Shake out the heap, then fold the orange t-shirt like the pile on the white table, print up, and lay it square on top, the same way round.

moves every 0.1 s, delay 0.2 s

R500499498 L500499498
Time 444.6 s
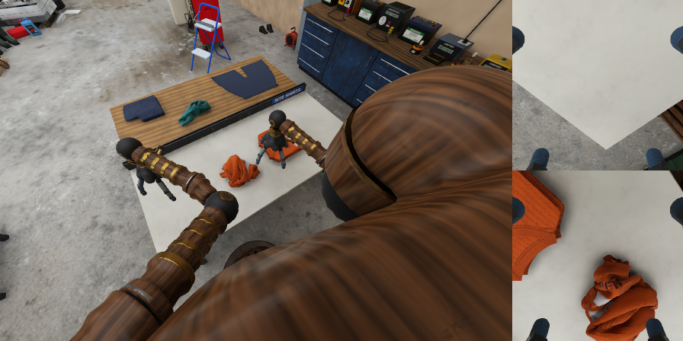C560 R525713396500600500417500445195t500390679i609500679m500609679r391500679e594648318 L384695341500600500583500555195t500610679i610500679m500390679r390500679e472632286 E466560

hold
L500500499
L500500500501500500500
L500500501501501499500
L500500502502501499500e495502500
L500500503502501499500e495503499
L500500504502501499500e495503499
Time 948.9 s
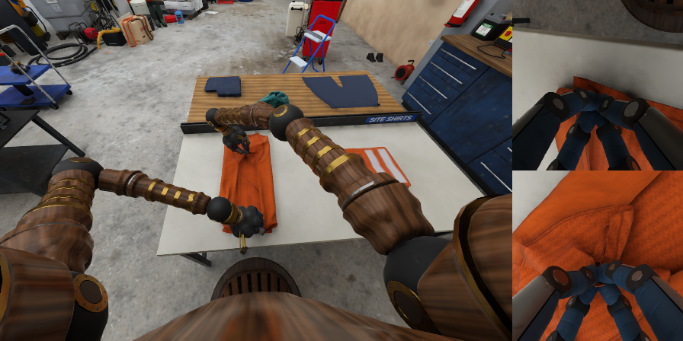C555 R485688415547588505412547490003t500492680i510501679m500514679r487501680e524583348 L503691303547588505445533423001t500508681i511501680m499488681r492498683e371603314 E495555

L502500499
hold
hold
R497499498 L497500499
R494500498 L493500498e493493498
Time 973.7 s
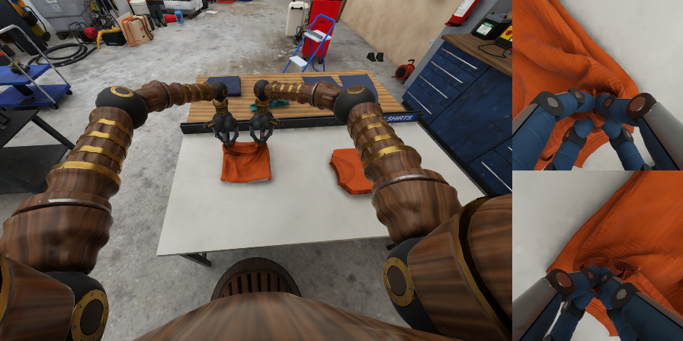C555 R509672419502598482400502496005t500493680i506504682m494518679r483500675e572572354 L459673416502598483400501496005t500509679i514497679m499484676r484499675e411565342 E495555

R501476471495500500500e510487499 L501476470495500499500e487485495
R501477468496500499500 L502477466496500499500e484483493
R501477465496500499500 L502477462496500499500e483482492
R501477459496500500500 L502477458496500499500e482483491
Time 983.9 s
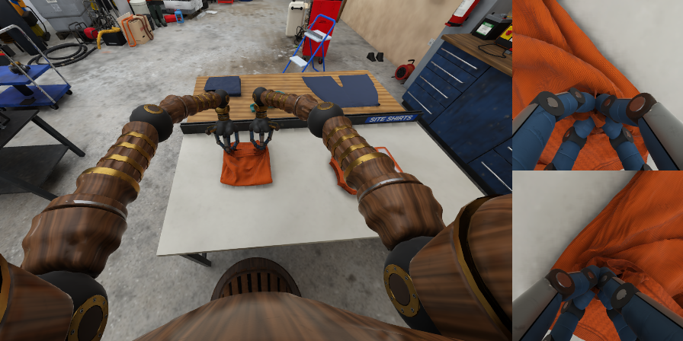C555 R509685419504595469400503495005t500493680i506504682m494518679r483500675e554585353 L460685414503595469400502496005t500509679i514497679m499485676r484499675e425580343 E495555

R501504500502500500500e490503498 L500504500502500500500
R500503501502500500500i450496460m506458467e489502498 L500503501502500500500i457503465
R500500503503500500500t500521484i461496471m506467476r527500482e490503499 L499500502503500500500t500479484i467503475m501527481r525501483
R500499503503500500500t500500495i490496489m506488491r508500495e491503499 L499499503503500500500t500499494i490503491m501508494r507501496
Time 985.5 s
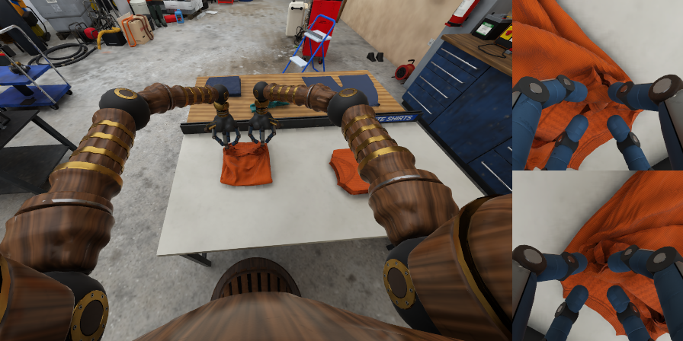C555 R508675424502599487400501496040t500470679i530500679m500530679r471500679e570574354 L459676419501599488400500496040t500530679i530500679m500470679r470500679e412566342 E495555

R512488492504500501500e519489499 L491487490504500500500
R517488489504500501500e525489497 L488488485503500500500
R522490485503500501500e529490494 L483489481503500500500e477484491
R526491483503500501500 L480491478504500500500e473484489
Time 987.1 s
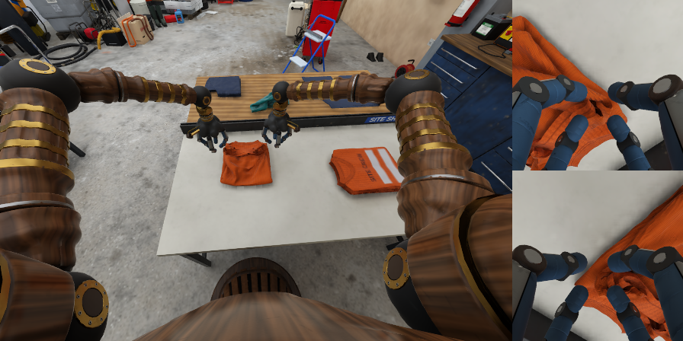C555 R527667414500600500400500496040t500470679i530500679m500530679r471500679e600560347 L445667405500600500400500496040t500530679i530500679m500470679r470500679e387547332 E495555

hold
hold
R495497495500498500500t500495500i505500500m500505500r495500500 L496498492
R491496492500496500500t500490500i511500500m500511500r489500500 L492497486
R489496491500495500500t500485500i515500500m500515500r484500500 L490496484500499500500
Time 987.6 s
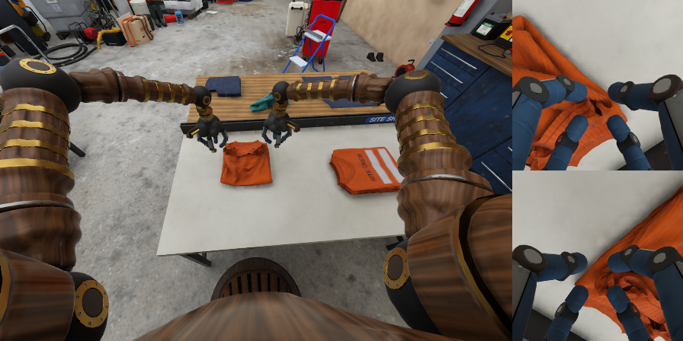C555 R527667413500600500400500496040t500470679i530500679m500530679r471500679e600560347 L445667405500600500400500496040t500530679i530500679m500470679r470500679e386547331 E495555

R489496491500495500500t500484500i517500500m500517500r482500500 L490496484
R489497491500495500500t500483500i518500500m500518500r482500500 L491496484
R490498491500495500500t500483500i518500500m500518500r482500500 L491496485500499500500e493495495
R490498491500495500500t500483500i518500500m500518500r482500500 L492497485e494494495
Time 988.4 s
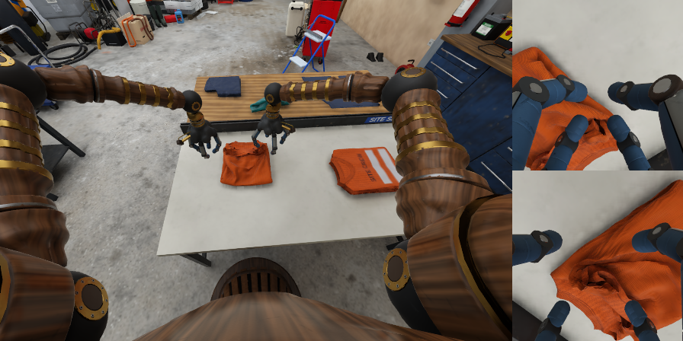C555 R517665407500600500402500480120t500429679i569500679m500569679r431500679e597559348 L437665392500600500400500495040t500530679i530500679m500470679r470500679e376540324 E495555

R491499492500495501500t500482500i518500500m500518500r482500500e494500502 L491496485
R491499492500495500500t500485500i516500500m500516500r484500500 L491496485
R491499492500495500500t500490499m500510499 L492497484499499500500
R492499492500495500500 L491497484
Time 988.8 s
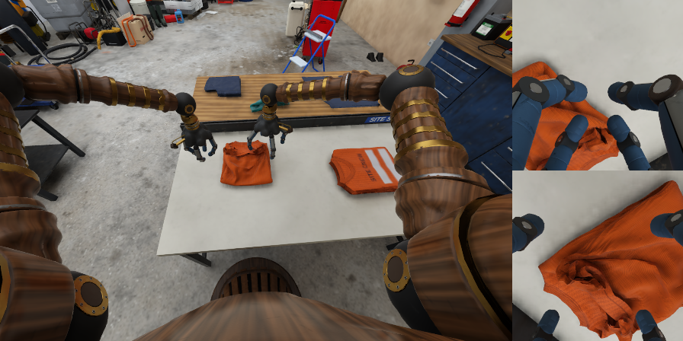C555 R513665404500600500404500473167t500406679i593500679m500593680r408500679e595558349 L433663386500600501400500494040t500530679i530500679m500470679r470500679e371537320 E495555

R492499493500495500500t500499500 L492496485e489503491
R492499493500495500500 L492496485e485509489
R492499493500495500500 L492497484e486508490
R492498494500495500500 L491497484500499500500
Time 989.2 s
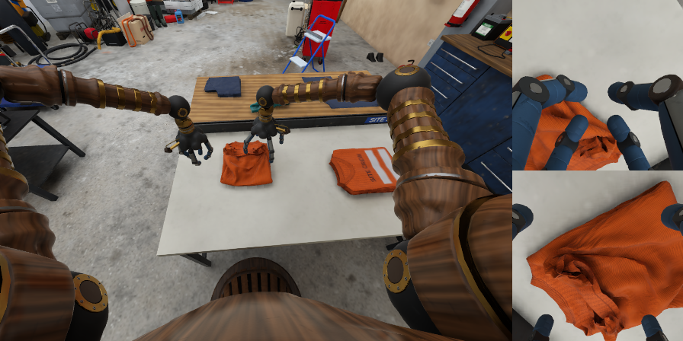C555 R509665401500600500406500465180t500400679i600500679m500600679r401500679e593558350 L429662380500600500400500493040t500530679i530500679m500470679r470500679e366536315 E495555

R493499494500496500500 L492496485
R493500494500496501500 L492496485
R493500494500496501500 L492496484
R494500494500496500500 L492496484500499500500
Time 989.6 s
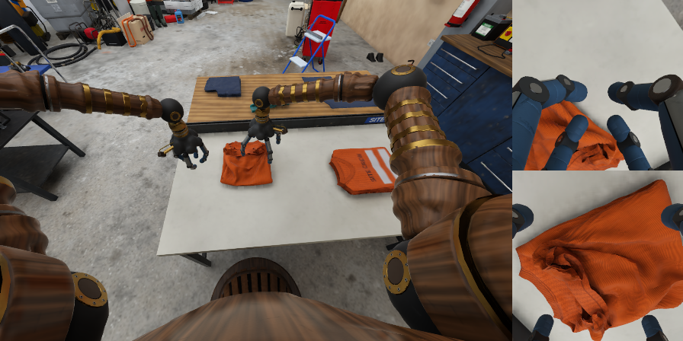C555 R506665399500600500409500459180t500400679i600500679m500600679r401500679e592559351 L425661373500600500400500492040t500530679i530500679m500470679r470500679e361535310 E495555

R494500495500496500500e490500503 L491497484
R493501495500497500500e491501502 L491497485e490504490
R493501494500497500500 L491496485e486511488
R493501494500496500500 L492496484499499500500e487509488
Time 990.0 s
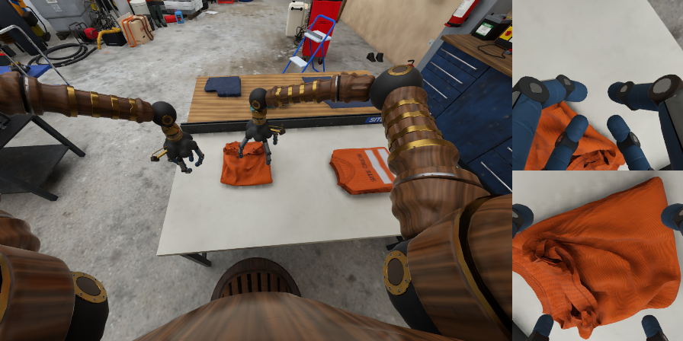C555 R502665397500600500412500453180t500400679i600500679m500600679r401500679e589558351 L421659367500600501400500491040t500530679i530500679m500470679r470500679e356533304 E495555

R494502494500496500500 L492497485
R494502495501496500500 L492497484
R495502495501496500500 L493496484
R495503495500497500500 L492496484500499500500
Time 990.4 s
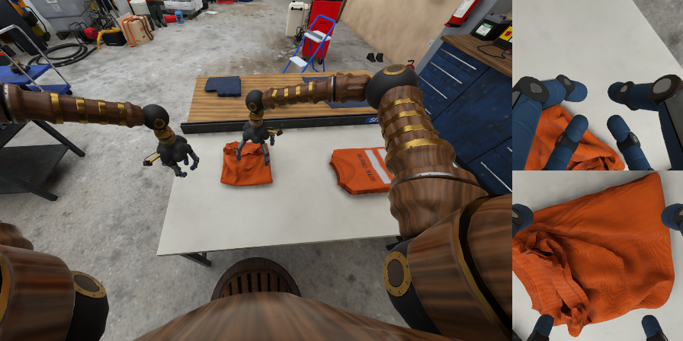C555 R499666395500600500414500449180t500400679i600500679m500600679r401500679e587559352 L417658361500600500400500490040t500530679i530500679m500470679r470500679e351534298 E495555

R494503495500497501500 L493496486
R494503495500496501500 L496498491
R494503495500496500500
R494504495500496500500 L501499499
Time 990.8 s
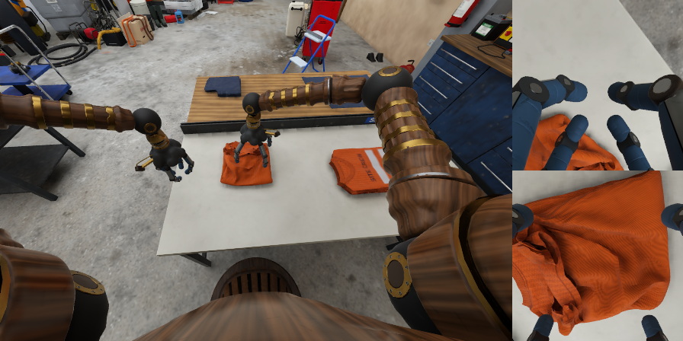C555 R496668393500600500417500444180t500400679i600500679m500600679r401500679e586560353 L413657355501600500401501489040t500530679i530500679m500470679r470500679e348532293 E495555

R495504496500496500500
R496504496500497500500
R495505495500497500500
R495505495500496500500
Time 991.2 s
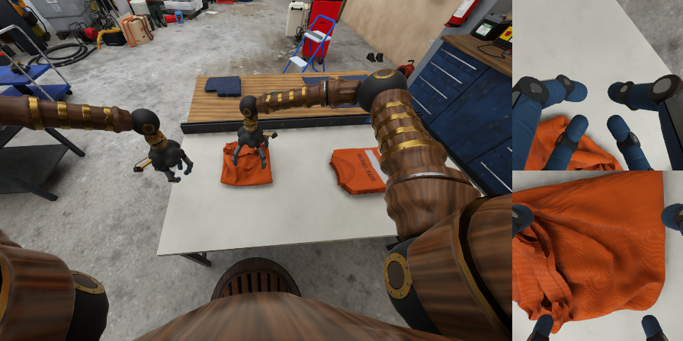C555 R493670392500600500421500439180t500400679i600500679m500600679r401500679e583562353 L413657354501600500401501489040t500530679i530500679m500470679r470500679e348532293 E495555

R495505496500496500500e491502502
R495505496500496501500e492503502 Le504499505
R495505496501496501500
R496506497501497500500
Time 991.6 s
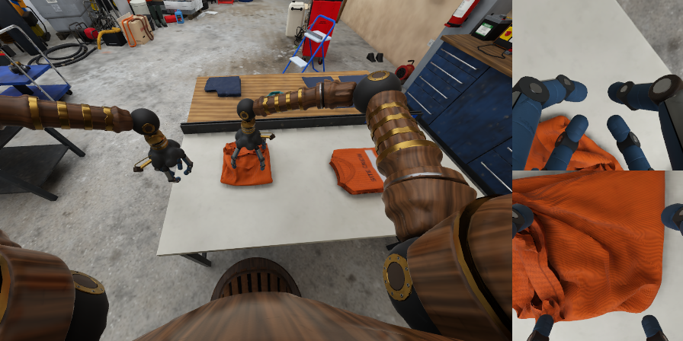C555 R491671390501600500424500435180t500400679i600500679m500600679r401500679e581562353 L413657354500600500401500489040t500530679i530500679m500470679r470500679e348532293 E495555

R497507496500497500500
R496506496500496500500
R496506497500496500500
R496506497500497500500
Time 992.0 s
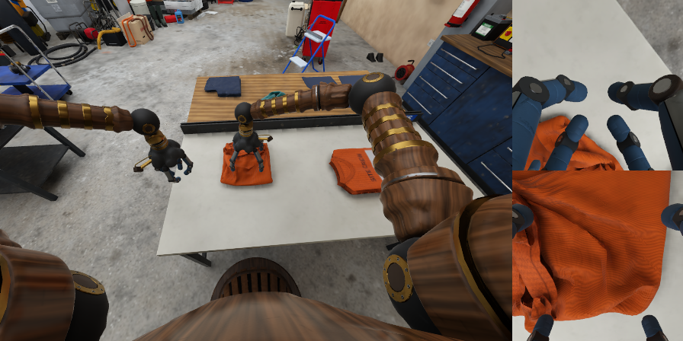C555 R489675389500600500428500430180t500400679i600500679m500600679r401500679e579565354 L413657354501600500401500489040t500530679i530500679m500470679r470500679e349531293 E495555

R497506497500497500500
R498504498
hold
hold
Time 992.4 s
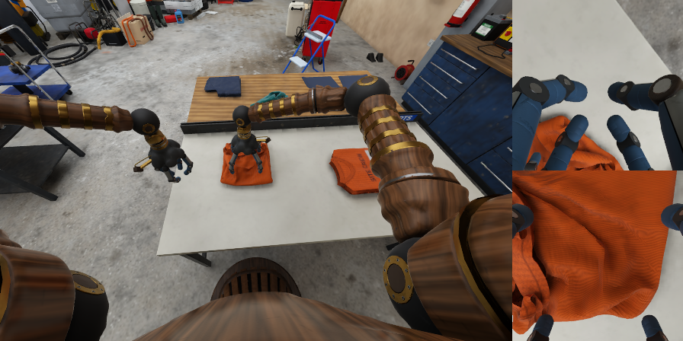C555 R487678388500600500432500427180t500400679i600500679m500600679r401500679e577567354 L413657354501600500401500489040t500530679i530500679m500470679r470500679e349531293 E495555

hold
hold
hold
R502499500 L502500500
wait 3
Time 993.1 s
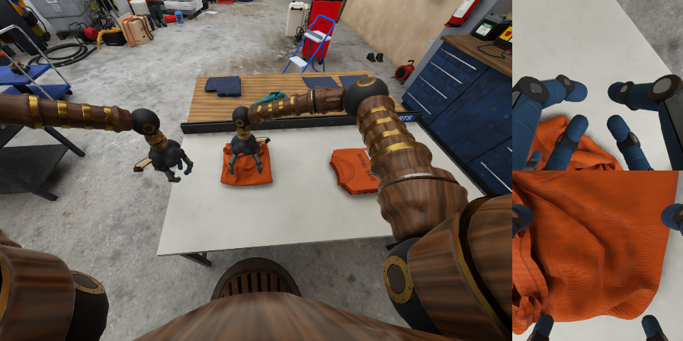C555 R487678388500600500432500427180t500400679i600500679m500600679r401500679e577567354 L413657355501600500401501489040t500530679i530500679m500470679r470500679e349531293 E495555

R501504499
R501509499
R501512499
R501511499
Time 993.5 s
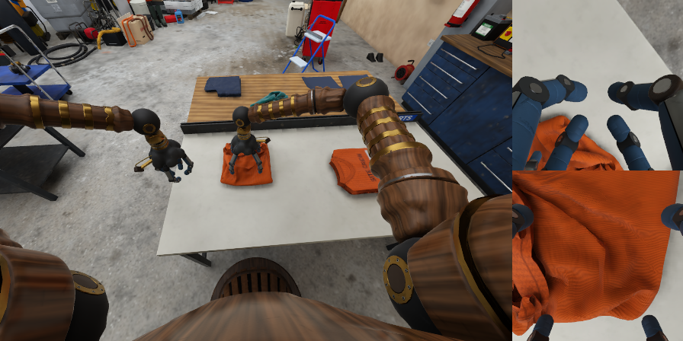C555 R487680388500600500432500427180t500400679i600500679m500600679r401500679e576569354 L413657355500600500401500489040t500530679i530500679m500470679r470500679e349531293 E495555

R501511498e496507500
R501511498e495506500
R501511498
R501511499
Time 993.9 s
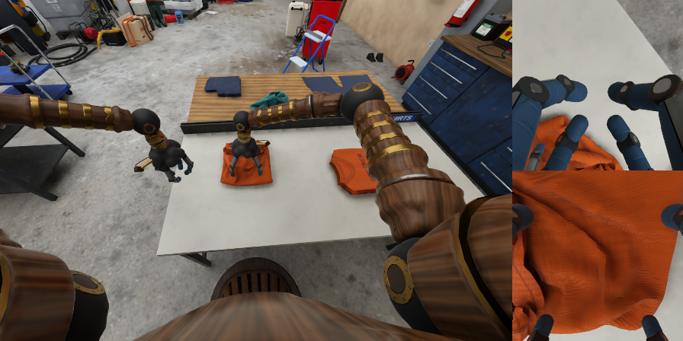C555 R487684388500600500432500427180t500400679i600500679m500600679r401500679e576571354 L413657355500600500401500489040t500530679i530500679m500470679r470500679e349531293 E495555

R501511499 L501500499
R501511499
R501511498
R502510498
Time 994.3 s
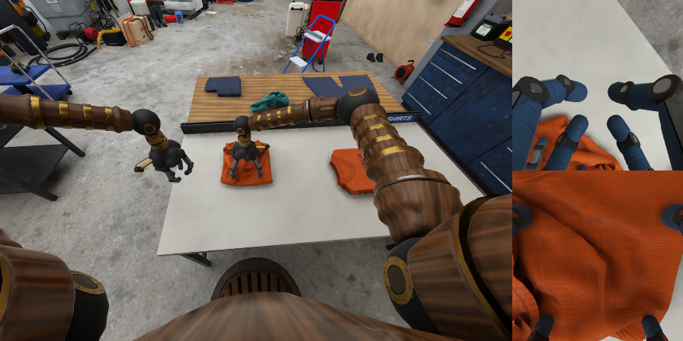C555 R487691388500600500432500427180t500400679i600500679m500600679r401500679e574575354 L413658355501600500401500489040t500530679i530500679m500470679r470500679e349531293 E495555

R502506499
hold
hold
Rr499500499
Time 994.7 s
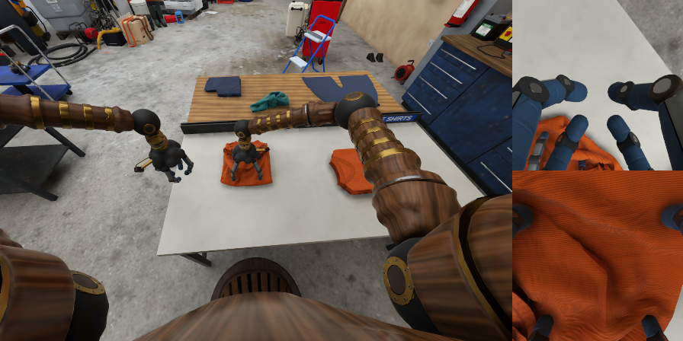C555 R487694388500600500432500427180t500400679i600500679m500600679r401500679e574577354 L413658355501600500401501489040t500530679i530500679m500470679r470500679e349531293 E495555

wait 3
Ri500501499
Rt500500499
hold
R501501499
R501502499
R501503499t500500501m501500501r500500501
Ri500500501
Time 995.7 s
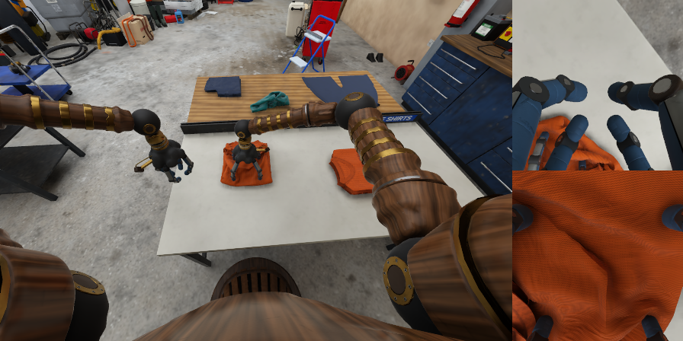C555 R487694388500600500432500427180t500400678i600500678m500600679r400500678e574578354 L413658355501600500401501489040t500530679i530500679m500470679r470500679e349531294 E495555

R501501499501503500500
R501501499501506500500e495501501
R501501498500508500500m501498500
R501500498500508500500
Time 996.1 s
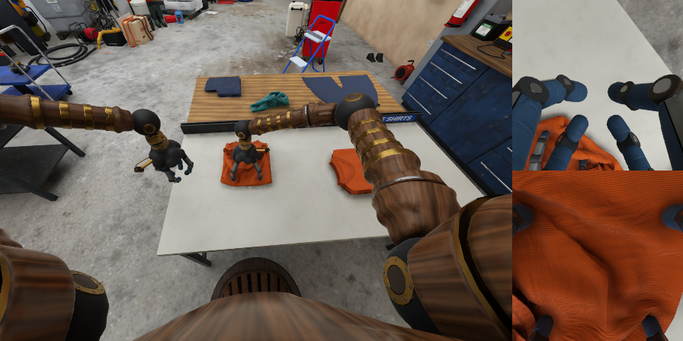C555 R487695388500600500430500429181t500400679i600500679m500601679r400500679e574578354 L413658355501600500401500489040t500530679i530500679m500470679r470500679e349531294 E495555

R501501498500508500500t500501500
R501501497500509500500r501499500
R502500497500509500500m499500500
R502500497500509500500
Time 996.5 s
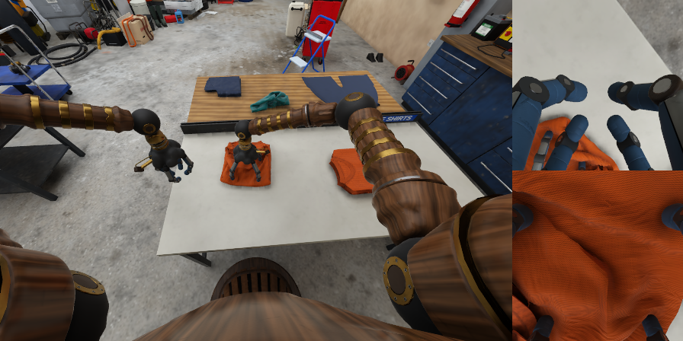C555 R487695388500600500422500438179t500400679i600500679m501599679r400501679e574578354 L413657355501600500401501489040t500530679i530500679m500470679r470500679e349531293 E495555

R501501496500509500500i499501500e498500500
R501501495500509500500
R501500495500509500500
R501500495500509500500r500498500
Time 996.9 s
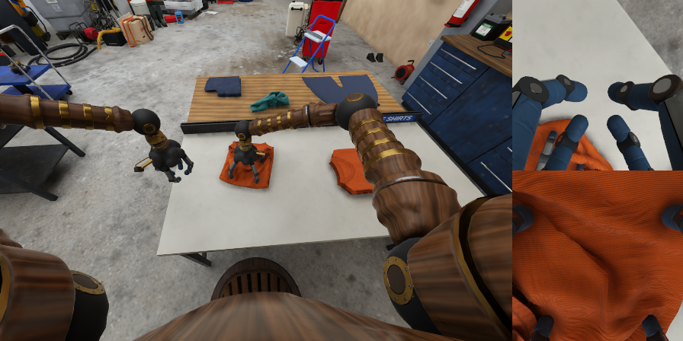C555 R487695387500600500414500448179t500401679i600500679m500599679r400501679e575577354 L413657355500600500401500489040t500530679i530500679m500470679r470500679e349531293 E495555

R502500495500509500500
R502501495500509500500i500501499
R501501494500509500500t500500499m499501499
R501500494500508500500i501501499
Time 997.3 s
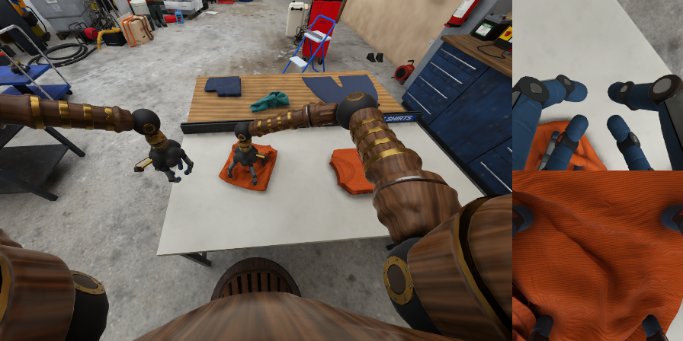C555 R487695385500600500409500460179t500401679i599500679m500599679r400500679e576578353 L413657355501600500401501489040t500530679i530500679m500470679r470500679e349531293 E495555

R501500494500508500500
R502500494500509500500t500499500e499501500
R502500493500509500500e499500500
R502500493500508500500i501500501m500500501r501500500e499502500
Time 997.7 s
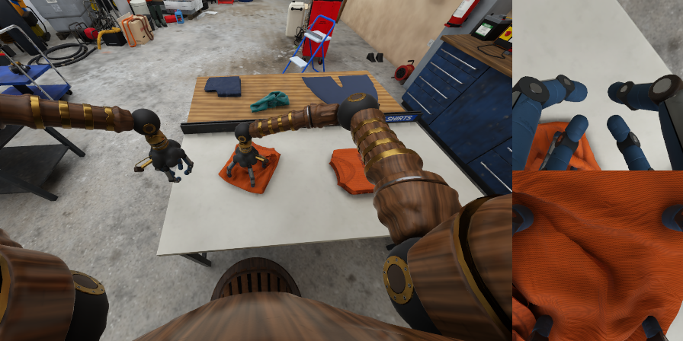C555 R487695383500600500404500471180t500401678i600500678m500600678r400499679e576578353 L413657355501600500401501489040t500530679i530500679m500470679r470500679e349531293 E495555

R501500495500506500500t500500501e498504500
R501500497e498503500
Re498502500
Rt500501500i500501500m500499500
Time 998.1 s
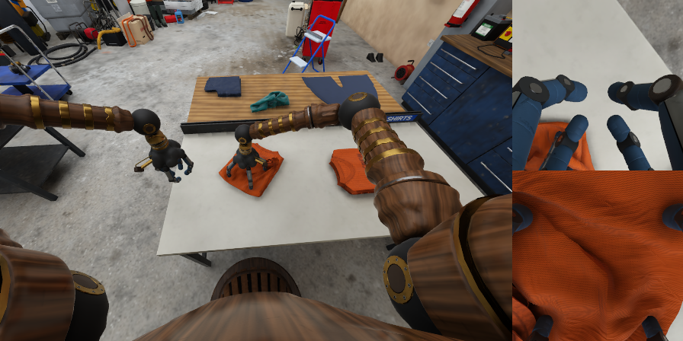C555 R488695381501600501402501480181t500400679i600500679m500601679r400500679e577577353 L413657355501600500401501489040t500530679i530500679m500470679r470500679e349531293 E495555

Ri500501500
hold
hold
Ri499501500
hold
Rr501500500
Rm501499500
hold
hold
Ri500501500
Rm500499501
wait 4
Rt500499500
hold
Rm500499500
hold
hold
Ri501501499
Rt500501500
Rr500500501
R501500497500505500500m501499500
R501500495500510501500
R502500495500512501500
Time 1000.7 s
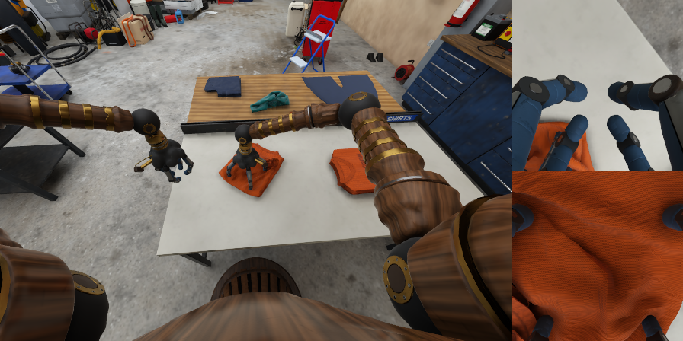C555 R488695381500600501402501481180t500400679i600500678m500600679r400500679e577577353 L413657355501600500401501489040t500530679i530500679m500470679r470500679e349531293 E495555

R502500495500512500500i500500501r501499500
R501501495500512500500
R501501495500512500500i499500501m499500500e498502500
R502500495500512500500m499500499e499501500
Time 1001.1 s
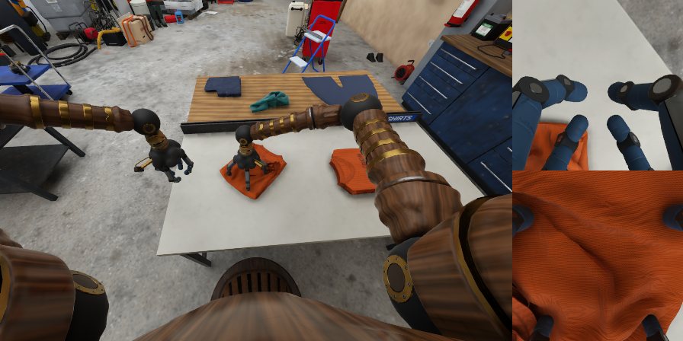C555 R488695380500600501400500498179t500401679i600500678m501599679r400501679e579579353 L413657355500600500401500489040t500530679i530500679m500470679r470500679e349531293 E495555

R502500495500512500500e499502500
R501500495499512500500t500499500
R501500495500512500500m499500500r500499499
R501500495500512500500i500501500
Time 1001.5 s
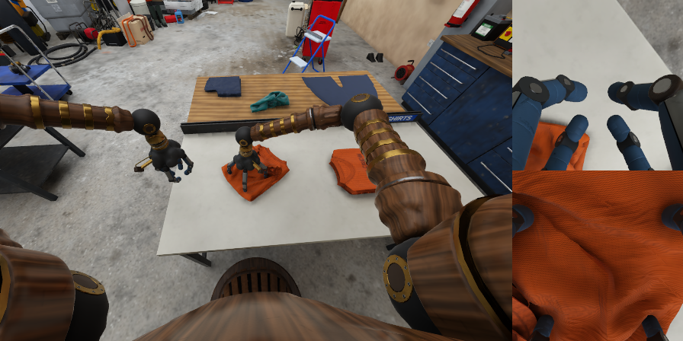C555 R488695378500600500401500516179t500401679i600500679m500599678r400500679e579578353 L413657355501600500401501489040t500530679i530500679m500470679r470500679e349531294 E495555

R501500494500512500500r500498500
R502500495500512501500m499500501
R502500495500512501500e499502500
R502500495500512500500
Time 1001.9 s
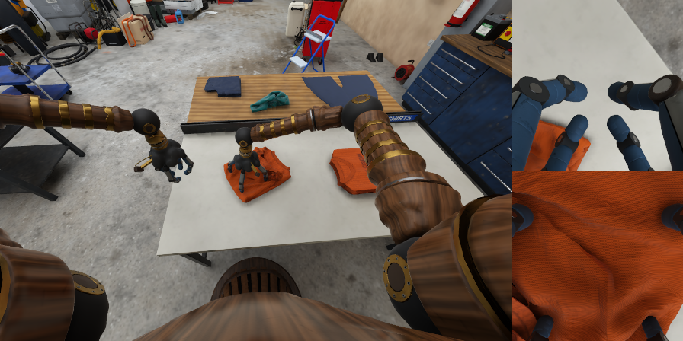C555 R488695376500600500405500533180t500400679i600500679m500600678r400500679e580579352 L413657355501600500401501489040t500530679i530500679m500470679r470500679e349531293 E495555

R501500495500512500500r501500500
R501500496500512500500t500501500i500501500m500499501
R501500496500512500500
R502501495500512500500
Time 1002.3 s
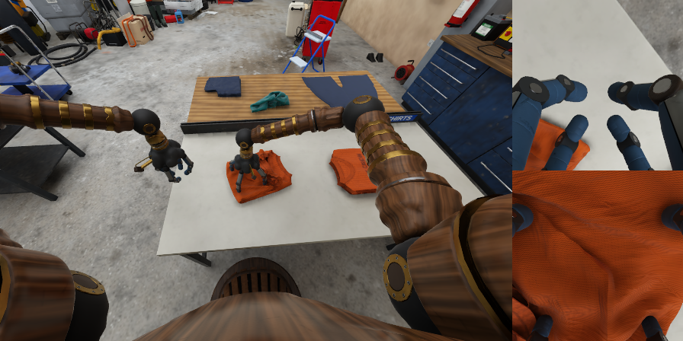C555 R489695375500600500413500549181t500400679i600500679m499600679r400499679e581580352 L413657355501600500401501489040t500530679i530500679m500470679r470500679e349531294 E495555

R502500495500512500500m500499500
R501500495500512500500i500501500
R501500495500512500500m500499500e499502500
R501500496500512500500t500499500e499502500
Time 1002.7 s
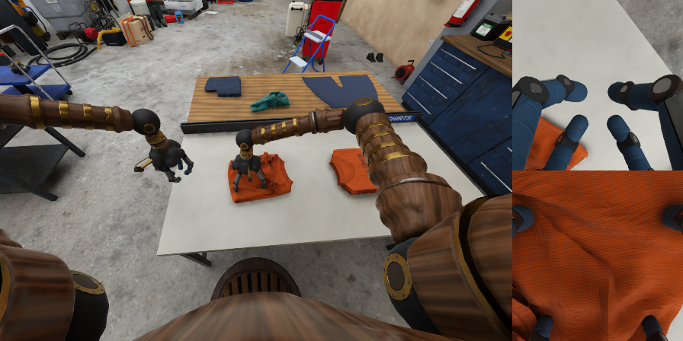C555 R489695373500600500422500563179t500401679i600500679m500600679r401500679e582581352 L413657355501600500401501489040t500530679i530500679m500470679r470500679e349531294 E495555

R501500496500512500500m500499500e501503499
R501500495500512501500e500505499
R501500495500512500500
R501500496500512500500i500501499r499500500
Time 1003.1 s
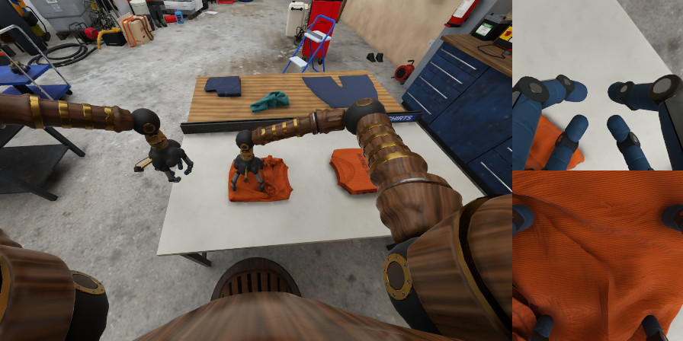C555 R490695372500600500434500576180t500400679i600500679m500600679r401500679e583582351 L413657355501600500401501489040t500530679i530500679m500470679r470500679e349531294 E495555

R500500496500512500500
R501500496500512500500
R501500496500512500500
R501500496500512500500i501501500
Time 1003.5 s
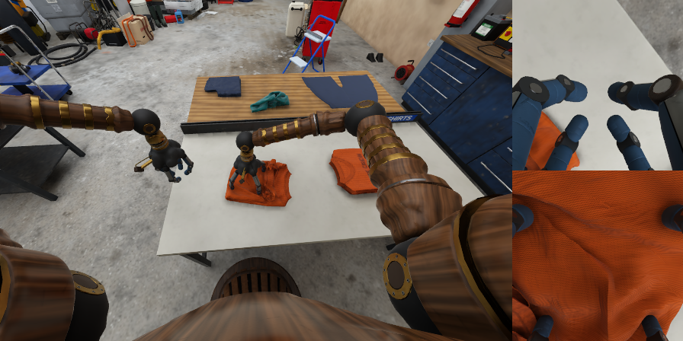C555 R489695370500600500449500586180t500400679i599500678m500599679r400500679e584583351 L413657355501600500401501489040t500530679i530500679m500470679r470500679e349531294 E495555

R501500495500512500500e499501500
R501500495500512500500i501501501r500500501
R501500496500511500500
R501501496500512501500m500500499
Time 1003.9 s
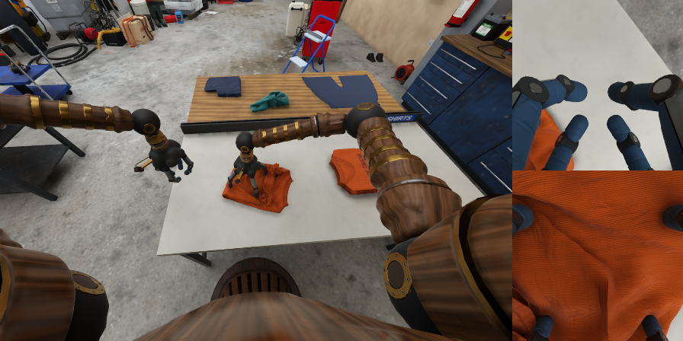C555 R490695369500600500464500593180t500400679i600500678m500599679r400500679e584584351 L413657355501600500401500489040t500530679i530500679m500470679r470500679e349531294 E495555

R502501496500512501500r501499500
R502500496500512500500i499500500
R501500496500512500500
R500500496500512500500
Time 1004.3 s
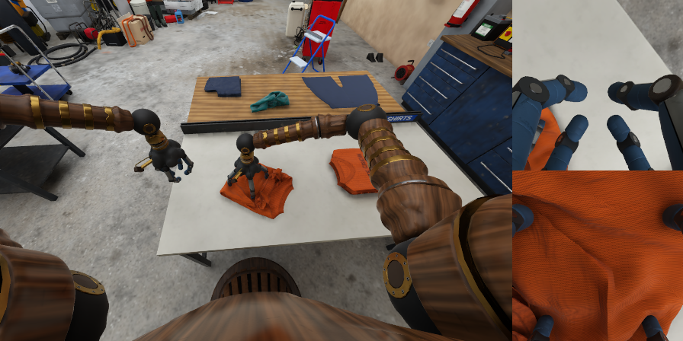C555 R490695367500600500481500598180t500400679i600500679m500600678r400500679e585586350 L413657355501600500401500489040t500530679i530500679m500470679r470500679e349531294 E495555

R501500496500512500500m500500501e498503500
R501500496500512500500
R501500496500512500500r500499499
R501500496500512500500m499499501
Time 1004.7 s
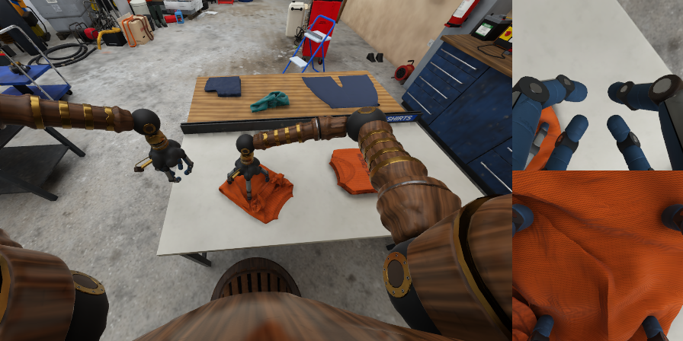C555 R490695366500600500498500600181t500400679i600500679m500600678r400500679e586587350 L413657355501600500401501489040t500530679i530500679m500470679r470500679e349531294 E495555

R501500496500512500500i500501500
R501500496500512500500
R501500496501512500500m499499500
R501500497501512500500e500503499
